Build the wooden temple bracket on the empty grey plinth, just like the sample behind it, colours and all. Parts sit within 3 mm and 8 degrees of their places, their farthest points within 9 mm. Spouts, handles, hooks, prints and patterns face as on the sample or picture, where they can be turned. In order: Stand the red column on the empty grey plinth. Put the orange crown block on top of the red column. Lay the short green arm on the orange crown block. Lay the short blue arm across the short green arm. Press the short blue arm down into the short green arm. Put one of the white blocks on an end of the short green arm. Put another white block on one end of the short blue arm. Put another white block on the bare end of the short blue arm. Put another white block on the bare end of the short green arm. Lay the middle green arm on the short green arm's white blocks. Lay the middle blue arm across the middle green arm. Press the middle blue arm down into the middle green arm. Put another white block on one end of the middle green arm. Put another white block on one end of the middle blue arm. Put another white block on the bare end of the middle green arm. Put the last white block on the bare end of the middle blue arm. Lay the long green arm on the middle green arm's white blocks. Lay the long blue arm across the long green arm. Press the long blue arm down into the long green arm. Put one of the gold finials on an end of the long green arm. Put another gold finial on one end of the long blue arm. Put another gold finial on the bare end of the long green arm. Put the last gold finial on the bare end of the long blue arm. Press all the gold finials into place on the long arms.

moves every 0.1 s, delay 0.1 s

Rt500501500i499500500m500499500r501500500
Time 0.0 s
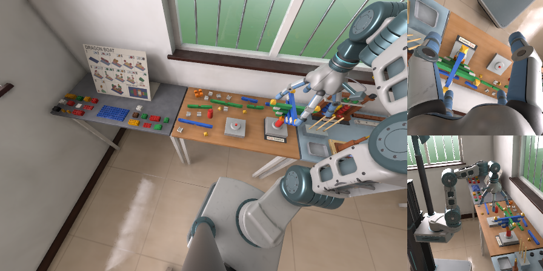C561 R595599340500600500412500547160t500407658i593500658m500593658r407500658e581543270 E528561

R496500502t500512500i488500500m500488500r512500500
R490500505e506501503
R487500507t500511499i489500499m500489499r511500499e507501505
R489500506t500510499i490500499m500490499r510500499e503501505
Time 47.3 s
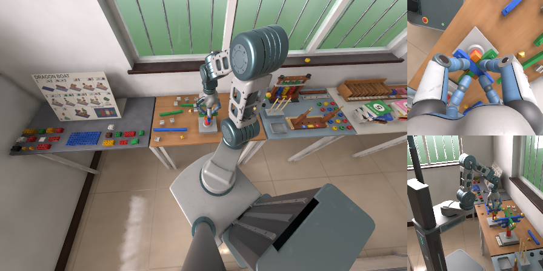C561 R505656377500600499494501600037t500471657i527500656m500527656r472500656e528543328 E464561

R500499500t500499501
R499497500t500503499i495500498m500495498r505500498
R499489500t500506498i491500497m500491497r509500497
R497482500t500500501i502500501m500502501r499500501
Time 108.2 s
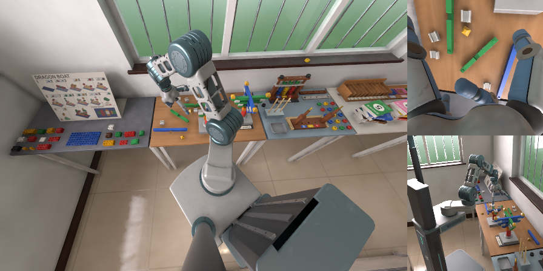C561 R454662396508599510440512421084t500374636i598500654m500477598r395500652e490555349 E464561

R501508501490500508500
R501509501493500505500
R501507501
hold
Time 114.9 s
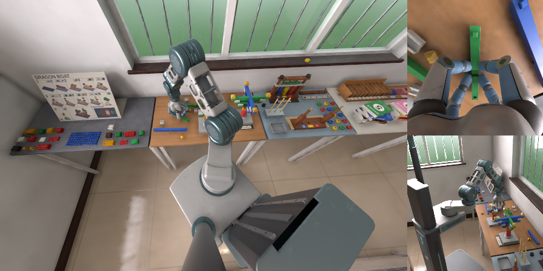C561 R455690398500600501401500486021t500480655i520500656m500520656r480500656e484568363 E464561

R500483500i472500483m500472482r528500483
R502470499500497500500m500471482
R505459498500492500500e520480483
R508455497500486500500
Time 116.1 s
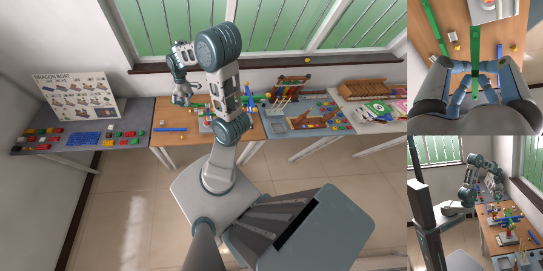C561 R472649391499600501423499436021t500480655i520500656m500520656r480500656e512547340 E464561

R541475483500488499500
R545480482499493499500
R548487481
R545495482
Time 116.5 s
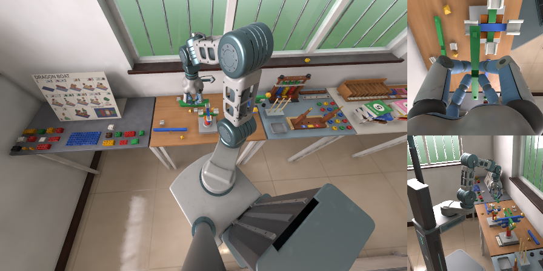C561 R489640384499600501434500425021t500480655i520500656m500520656r480500656e527543327 E464561

R538505484
R527512489
R516515494
R507513498
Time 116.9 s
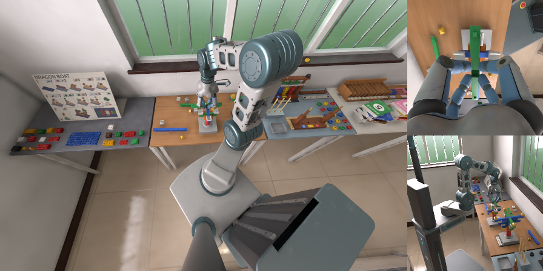C561 R504642378499600500434499425021t500480655i520500656m500520656r480500656e533543321 E464561

R501510499
R500506500
hold
hold
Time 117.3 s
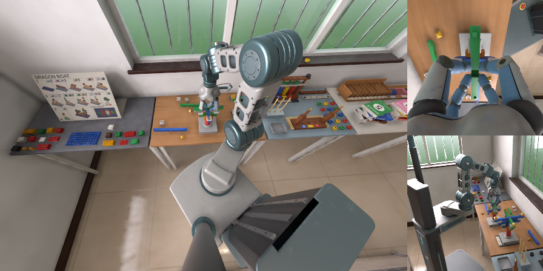C561 R505646377499600500434499425021t500480655i520500656m500520656r480500656e533543322 E464561

hold
R500504501500500501500
R500509501
R500511500
R500509500
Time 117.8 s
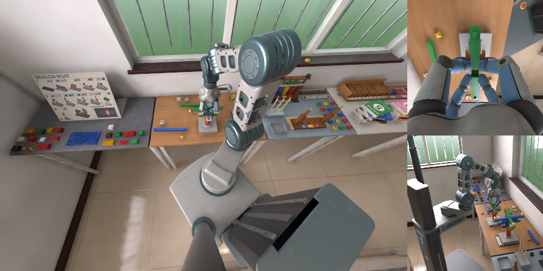C561 R505649378498600500434499425021t500480655i520500656m500520656r480500656e532543324 E464561

R500508500
R501509500
R500510500
R500512500
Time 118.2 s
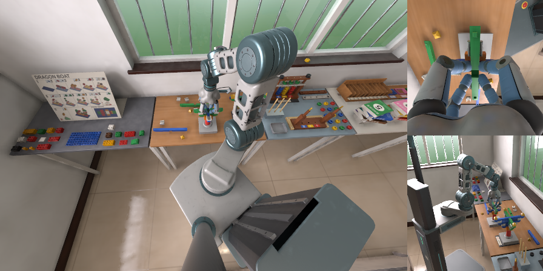C561 R505651378498600500434499425021t500480655i520500655m500520656r480500656e531543326 E464561

R500510501
R501508500499500500500t500518490i472500482m500471482r529500482
R501505500
R501501500
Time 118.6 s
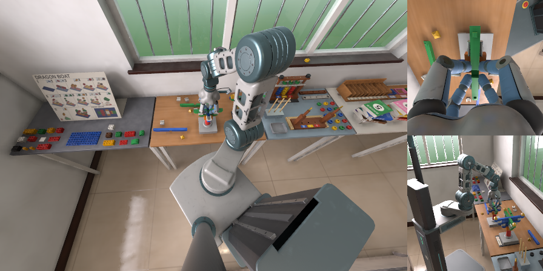C561 R505652378498600500434498425021t500480655i520500655m500520656r480500656e531543327 E464561

hold
R500501500
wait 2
R500500500t500509495i485500492m500485492r515500492
R500499500t500499500i499500500m500501500r501500500
R500498500t500498500i502500500m500502500r498500500
R501496500t500496500i504500500m500504500r496500500
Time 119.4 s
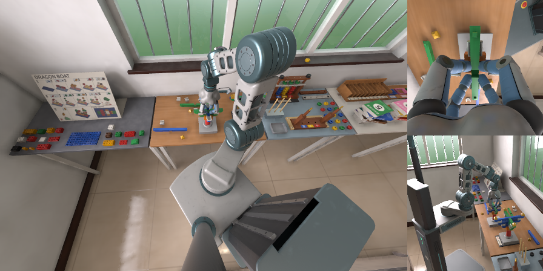C561 R505652378498600499434498425024t500478656i521500656m500522656r478500656e531543326 E464561

R502488501t500494500i506500500m500507500r494500500
R504479502500501500500t500492501i508500500m500508500r492500500
R509474505500503500500t500494502i507500501m500506501r494500501
R515475508500506500500i504500501
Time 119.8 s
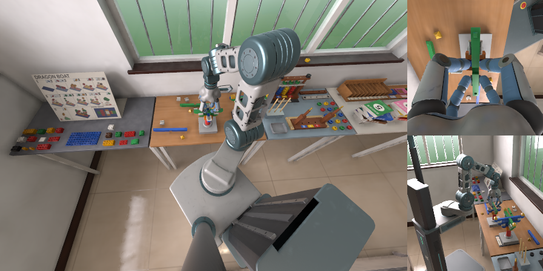C561 R506645378498600499433498426039t500471656i528500656m500529656r471500656e534543322 E464561

R519479509500511500500
R519482509500516500500e509499496
R518486509500518500500
R518488509500518500500
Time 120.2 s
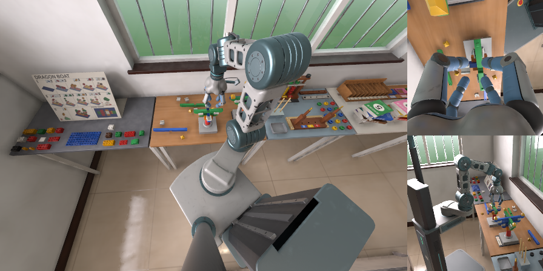C561 R514637382498600500421498439043t500469657i531500657m500531657r469500657e537543319 E464561

R517489509500518500500
R516490509500518500500
R517491508499518500500
R516492509500518500500
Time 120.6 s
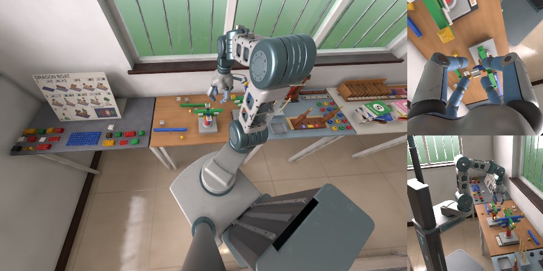C561 R521632386498600500407498462043t500469658i531500657m500531657r469500657e538543319 E464561

R515493508500519500500
R515493508500519500500
R516493508500518500500
R516494508500518500500
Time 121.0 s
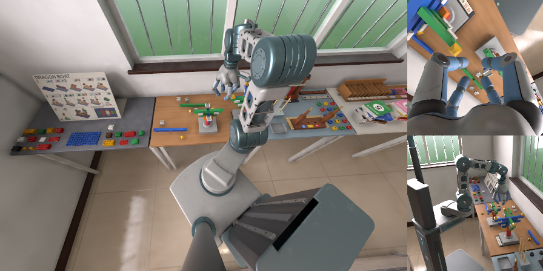C561 R528629389497600501401497489043t500469658i531500657m500531657r469500657e538543320 E464561

R515495508500519500500
R515495508500519500500
R515495508500519500500
R515495509500519500500
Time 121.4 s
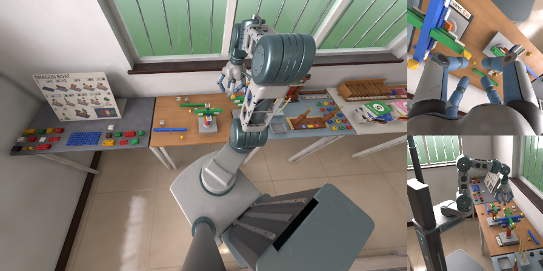C561 R534627393497600501401497517043t500469658i531500657m500531657r469500657e539543322 E464561

R514496509500519500500
R514497508500519500500
R515497508500519500500
R515497508499518500500
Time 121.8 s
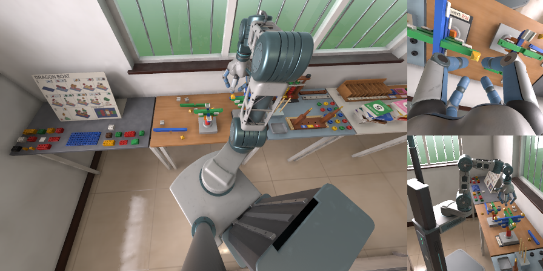C561 R541625396498600502410497544043t500469658i531500657m500531657r469500657e539543325 E464561

R515497509499518500500
R515497509500519500500
R515498508500519500500
R514499508500519500500
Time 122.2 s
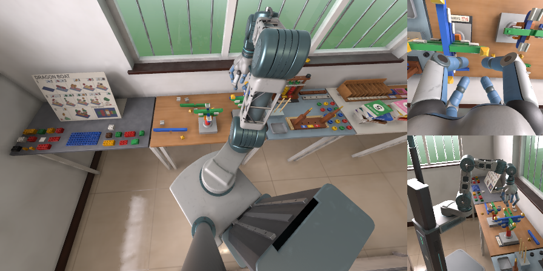C561 R547624400498600502426497567043t500469658i531500657m500531657r469500657e540544329 E464561

R514500509500519500500
R515499509500519499500
R515500509500519499500
R515500509500519500500
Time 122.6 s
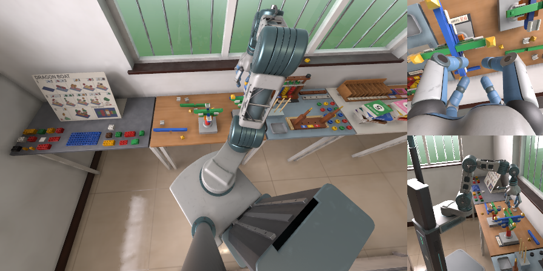C561 R553624403499600502447498585043t500469658i531500657m500531657r469500657e541545333 E464561

R515501509500519500500
R515501509500519500500
R514502510500519500500
R515502510500519500500
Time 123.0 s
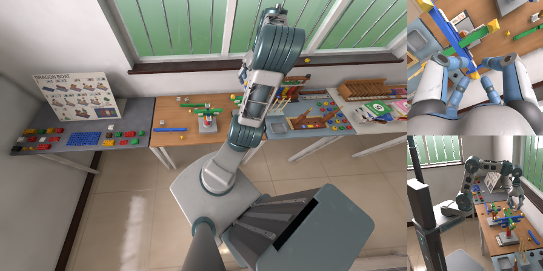C561 R560624407499600502473498596043t500469658i531500657m500531657r469500657e542547338 E464561

R515503510500519500500
R515504510500518500500
R515505510500518500500e508507511
R515506510500518500500e509507511
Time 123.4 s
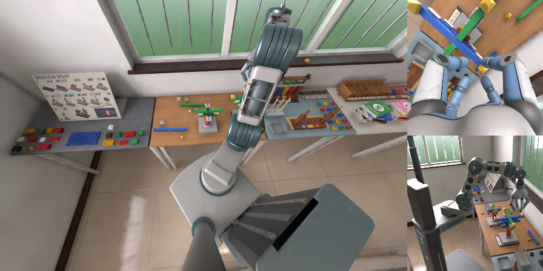C561 R566626412499600501500499600043t500469658i531500657m500531657r469500657e545549344 E464561

R515506510500519499500
R515507511500519499500
R514509512500518500500
R515510512500518500500
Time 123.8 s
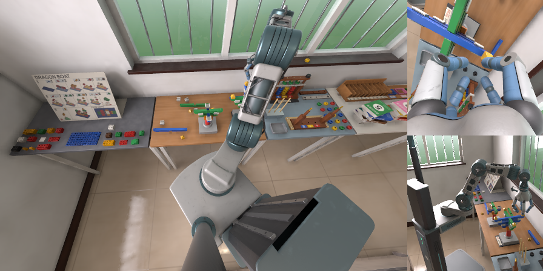C561 R573629416500600501528499596043t500469658i531500657m500531657r469500657e548553350 E464561

R515511512500518500500
R514512512500518500500
R515515513500518500500
R515519515500517499500
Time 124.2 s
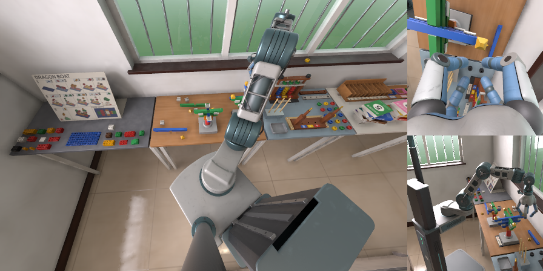C561 R579633421499600500552500585043t500469658i531500657m500531657r469500657e551558357 E464561

R515526518500511499500
R515533520500505500500
R512541521501502500500
R507547522
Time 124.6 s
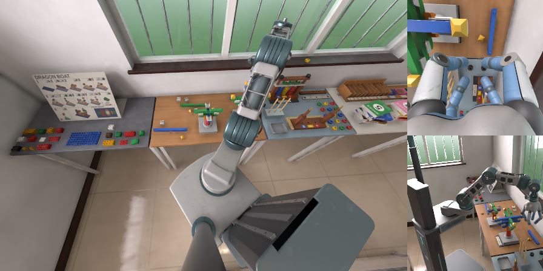C561 R585646429499600499564501577043t500469658i531500657m500531657r469500657e556569366 E464561

R499550521
R492551519
R484549516
R478546514
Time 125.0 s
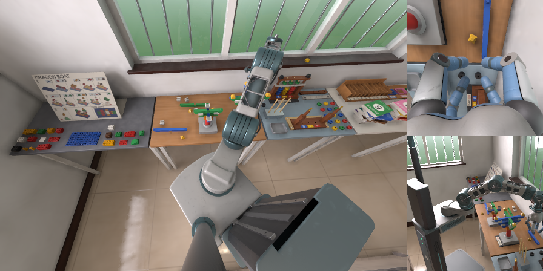C561 R584667437500600500564500577043t500469658i531500657m500531657r469500657e556582375 E464561

R473537512
R472527510
R477516506
R484509503
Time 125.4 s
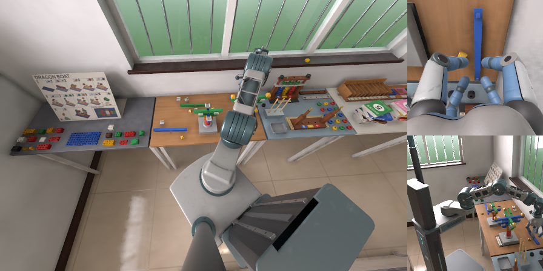C561 R573681442500600500564500577043t500469658i531500657m500531657r469500657e550587379 E464561

R492506501
R497506501500500500500
R499504500
hold
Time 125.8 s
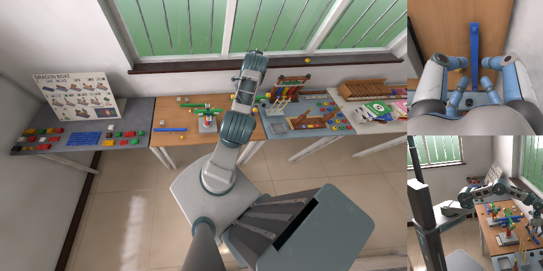C561 R570684442500600500564500577043t500469658i531500657m500531657r469500657e549588380 E464561

hold
hold
R500508500
R500514500
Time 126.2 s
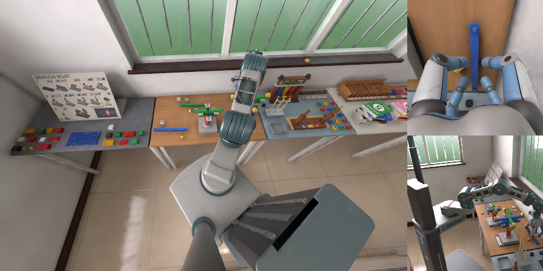C561 R570684442500600501564500577043t500469658i531500657m500531657r469500657e549589380 E464561

R500515501
R500511501
R500505500
hold
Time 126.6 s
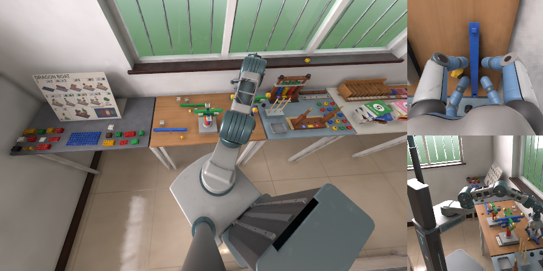C561 R570690443500600500564500577043t500469658i531500657m500531657r469500657e549592381 E464561

hold
R500500500
Rt500506500i495500500m500495500r505500500
Rt500512500i489500500m500489500r511500500
hold
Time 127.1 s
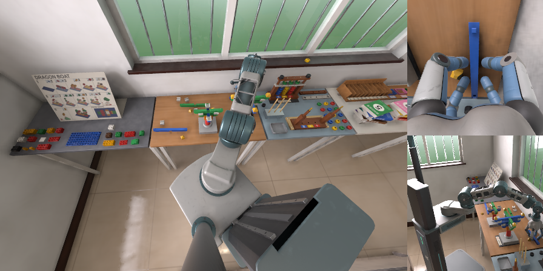C561 R570690442500600500564500577038t500472658i529500657m500529657r471500657e549592381 E464561

Rt500506498i492500497m500491497r508500497
Rt500511494i483500491m500482491r517500491
Rt500514492i478500488m500478488r521500488
R499498500500499500500r521500489
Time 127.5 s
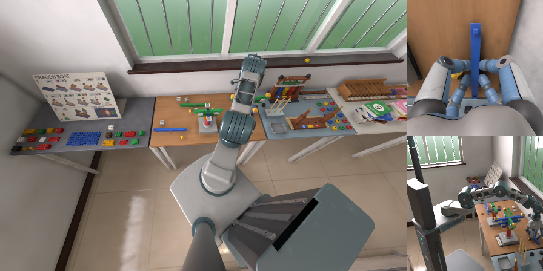C561 R570690442500600500564500577023t500479656i522500656m500521656r479500656e549592381 E464561

R496490498500498500500t500515492i476500487m500476486r523500487
R492481495500496500500t500516491i475500486m500475485r525500486
R483473491500492500500e494471490
R474469487499488500500m500474485
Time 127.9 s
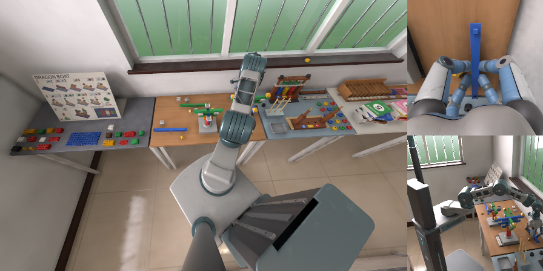C561 R568685441500600501561499580021t500480656i521500656m500521656r480500656e548584379 E464561

R466469484499484500500i474500485r525500485
R461472484500482500500
R459479485500481500500
R459483486499481500500t500517491m500473484r526500485
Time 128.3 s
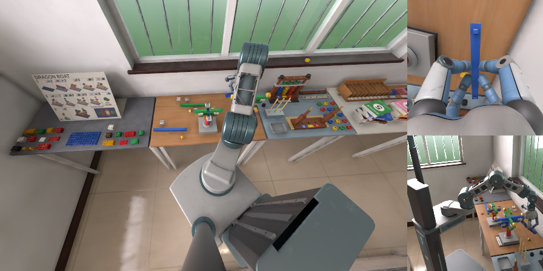C561 R553672435500600501540499592021t500480656i521500656m500520656r480500656e540569372 E464561

R460485485499481500500
R463484484499481500500
R470480480499481501500
R475476478499481501500
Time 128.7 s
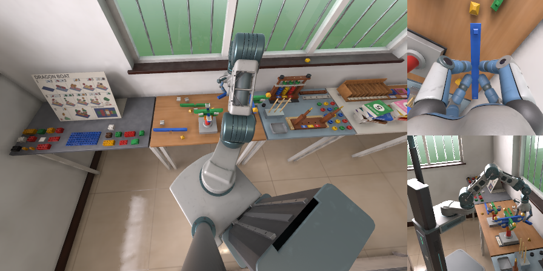C561 R537666428501600501513499599021t500480656i521500656m500520656r480500656e532561366 E464561

R480473476499481500500
R482472475499481500500
R483473474500481500500e500482470
R484474472500481500500
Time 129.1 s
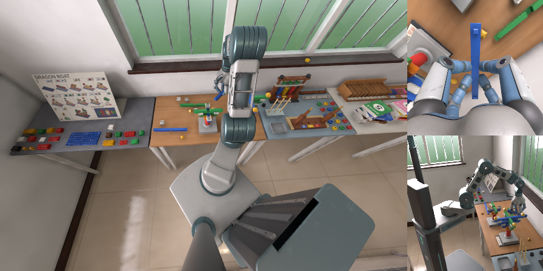C561 R529654418500600501485499599021t500480656i521500656m500520656r480500656e530552353 E464561

R484475471499481500500
R482476470499481500500
R480479467499481500500
R479482464499481500500
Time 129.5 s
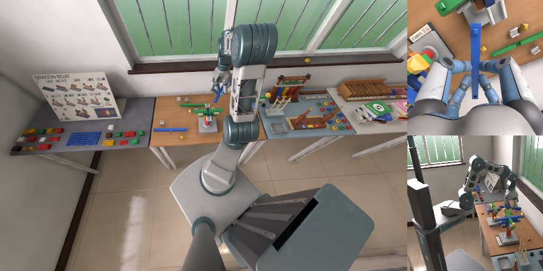C561 R521644405501600501458499591021t500480656i521500656m500520656r480500656e530546339 E464561

R477488461499481500500
R474495460499482501500
R475501462499484501500
R478505466499487500500t500516492i474499485r526499485
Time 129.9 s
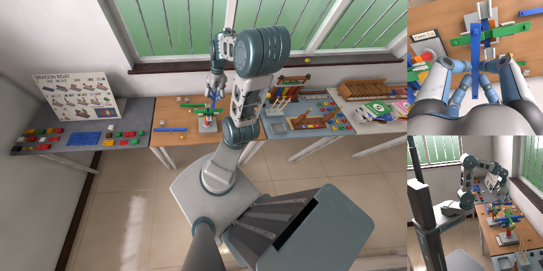C561 R511640389500600501435499576021t500480656i521500656m500520656r480500656e530543325 E464561

R484506474499490500500
R489506482499494500500
R494506491499497500500
R497506497
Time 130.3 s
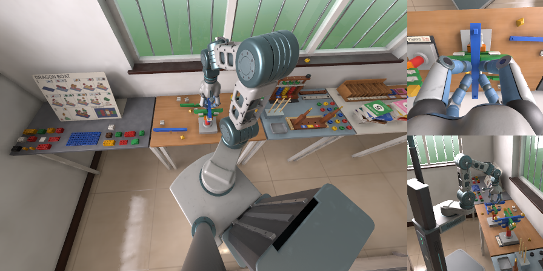C561 R505643379500600500426500567021t500480656i521500656m500520656r480500656e530543321 E464561

R499504499
hold
hold
hold
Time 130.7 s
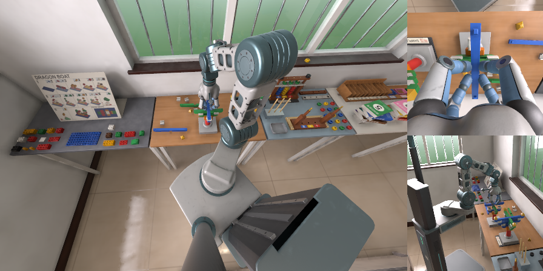C561 R505644378500600500426500567021t500480656i521500656m500520656r480500656e530543322 E464561

R501504501501499501500
R502509500
R501509500
R500507500
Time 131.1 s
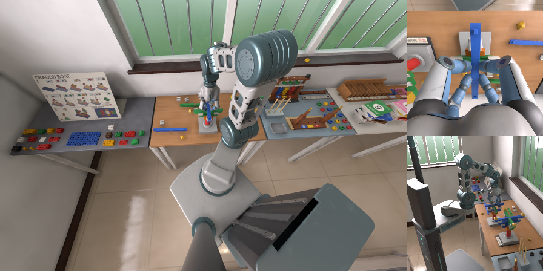C561 R505647379499600501425499566021t500480656i521500656m500520656r480500656e530543322 E464561

R500506500
R500505500t500515492i474499485r525499485
hold
R500502500
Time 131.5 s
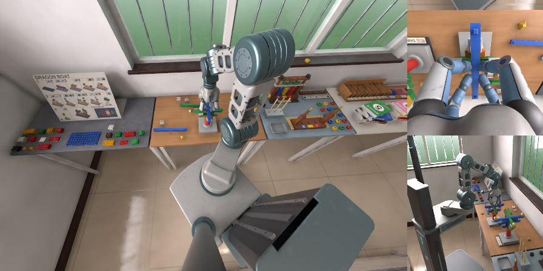C561 R505648379500600501425499566021t500480656i521500656m500520656r480500656e529543324 E464561

Rt500516492i474499484m500473483r526499484
Ri473499484r526499484
Rt500512494i479499489m500479488r520499489
R500500500t500504498i493500497m500493497r507500497
R500499500t500499500i501500500m500501500r499500500
R500498500t500497500i503500500m500503500r497500500
R500497500t500495500i505500500m500505500r495500500
R500494499t500493500i507500500m500507500r493500500
R500490498t500493501i507500501m500508501r493500501
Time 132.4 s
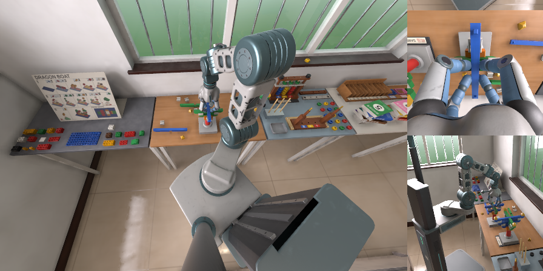C561 R505647379499600501425499566030t500475656i525500656m500525656r475500656e530543322 E464561

R500489498t500496501i504500501m500505501
R500490498499503499500m500502501r498500501
R500494499499522500500
R499498500500542500500
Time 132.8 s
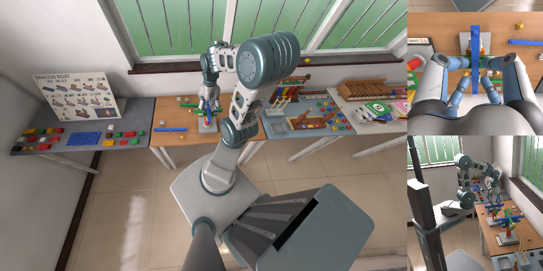C561 R505643378500600500428500570042t500470657i530500657m500531657r470500657e530543320 E464561

R499500500500552500500e497501498
R500501500500550500500
R501500500500532500500
R500500500500512500500
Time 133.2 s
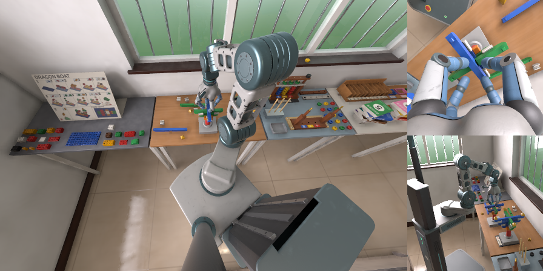C561 R505643378500600500489500599042t500470657i530500657m500531658r470500657e529543319 E464561

hold
hold
R500501499
R500504498
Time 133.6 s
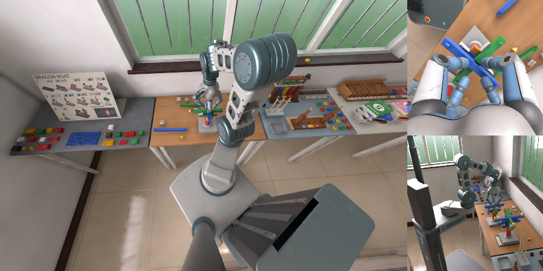C561 R505643378500600500494500600041t500470657i530500657m500531658r470500657e529543319 E464561

R500507499
R500510500
R500512500
R500514500
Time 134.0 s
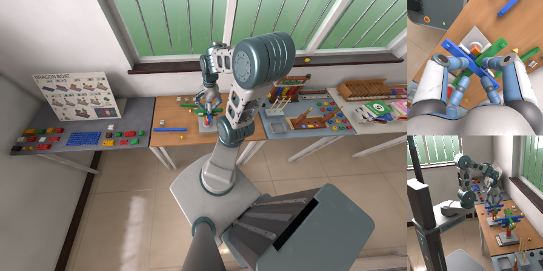C561 R505646377500600500494500600041t500470657i530500657m500530657r470500657e528543321 E464561

R500514500t500499501
R500514499
R500514500
R500513500499499500500t500502500i495500499m500495499r505500499
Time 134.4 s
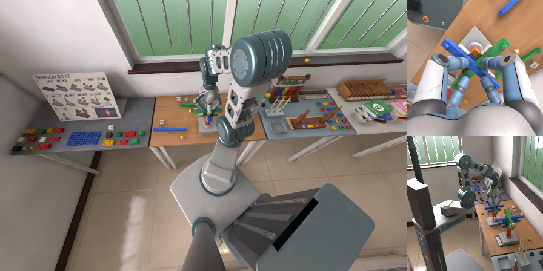C561 R505648378500600501494499600041t500470657i530500657m500530657r470500657e527543323 E464561

R500508500t500504499i492500498m500492498r508500498
R501502500m500492497
R501501500t500504499m500494498
Rt500502500i499500500m500499500r501500500
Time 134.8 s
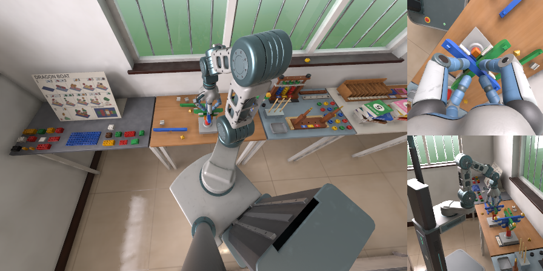C561 R505648377500600499493501600030t500474656i523500655m500523655r477500655e527543322 E464561

Rt500496502i507500502m500507503r493500502
R500500501t500494502m500508503
Rt500494502i506500502m500506502r494500502
R500500500t500495502i504500501m500505501
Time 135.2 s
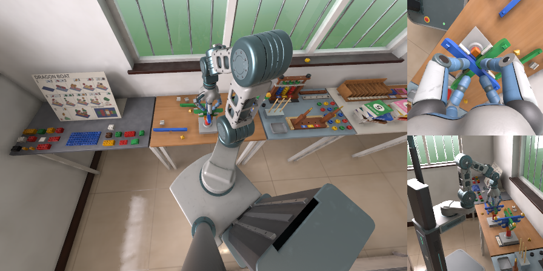C561 R505648377500600500493500600038t500471657i528500657m500527657r472500657e527543322 E464561

R500498500i503500501m500504501r497500501
R499490500m500503501r498500501
R496483500i500500501m500501500r499500500
R487481501t500502499i499500500m500499500
